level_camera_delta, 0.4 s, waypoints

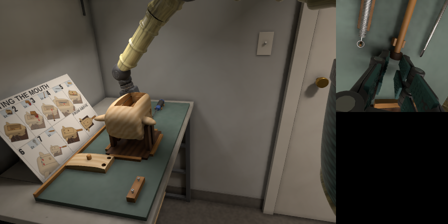R -166 466 980, 27 96 -6, 93 -27 -23, 19. Base. Camera 1329, -2 42 91, 100 4 0

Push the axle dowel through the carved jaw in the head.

R500353501500466501481 B500500500
